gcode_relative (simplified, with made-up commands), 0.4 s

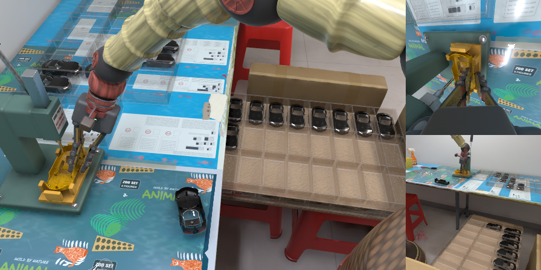R 759 321 829, 6 49 -87, -65 -64 -40, 12. Camera 132 426 1513, 54 -42 -72, -62 -78 -1

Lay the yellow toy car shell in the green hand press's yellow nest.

G91 G1 X2.5 Y-6.2 Z22.0
